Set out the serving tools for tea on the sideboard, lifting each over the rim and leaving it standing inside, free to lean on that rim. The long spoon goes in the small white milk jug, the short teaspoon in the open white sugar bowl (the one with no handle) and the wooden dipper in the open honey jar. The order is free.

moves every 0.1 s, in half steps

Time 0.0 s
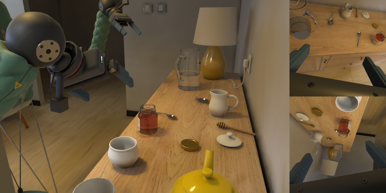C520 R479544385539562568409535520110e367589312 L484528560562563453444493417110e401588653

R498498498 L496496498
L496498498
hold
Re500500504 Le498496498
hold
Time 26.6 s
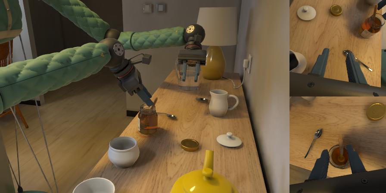C520 R504574444555581522511519402037e389534339 L543566480484574435403500524035e450537591

R488484495e508488494
R479468491
R469448488
R463434486
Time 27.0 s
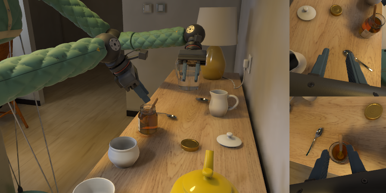C520 R501568443555580522511519402037e388531335 L543566480483574435403500524035e450537591

R467434488
R475448491
R486470495
hold
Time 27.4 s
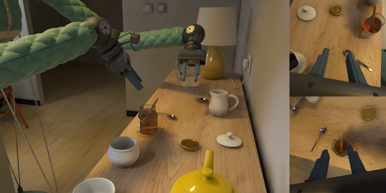C520 R496558441555580522511519402037e387528331 L543566480484574435403500524035e450537591

hold
hold
R501480510496506500500
R505460526494514500503
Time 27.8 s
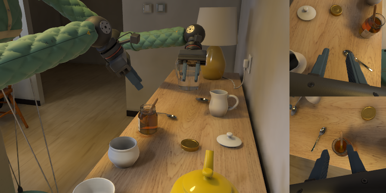C520 R496557442555581520510518402037e388528332 L543566480484574435403500524035e450537591

R511448547492522498500e567506556
R515450561490530499500e582510578
R518464573488534499500e588516597
R518484579488536497503e582522608
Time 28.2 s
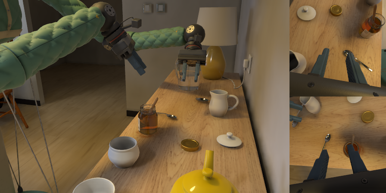C520 R499549451558581507494513401040e403530347 L543566480484574435403500524035e450537591

R516508579488534495500e568528612
R514526575490534495500e556532611
R514546569490532495500e542532608
R514560563490532493500e532532604
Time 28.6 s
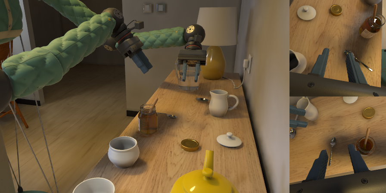C520 R503553469559579483468505406043e414536369 L543566480483574435403500524035e450537591

R513574555492528492500e520532597
R513582549492526492500e511534592
R512590541492524492500e507532586
R512590535492522492500e503530580
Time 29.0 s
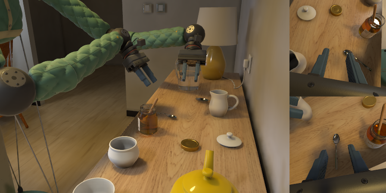C520 R507570480558574467450501414043e417543387 L543566480484574435403500524035e450537591

R509584526494520492500e498524568
R507576520496516494500e497520560
R505556512498510494500
R502538506498506496500
